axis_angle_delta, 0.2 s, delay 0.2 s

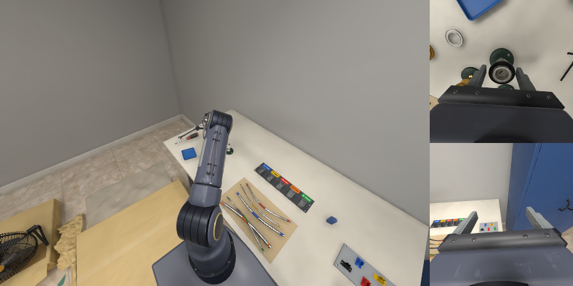R 247 -390 568, 93 -3 -37, 0 -100 9, 110. L 405 661 71, 0 0 -100, 73 69 0, 66. Base. Head 55 45. Camera 18 68 799, 41 58 -71, 82 -58 0

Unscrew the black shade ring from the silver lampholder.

right position: 0.0 0.0 0.0; rotation: 0.36 -0.91 -0.22 0.1
left position: 0.0 0.1 0.0; rotation: 0.00 0.00 -1.00 48.3; gripper: 4.9
head: -0.1 0.0
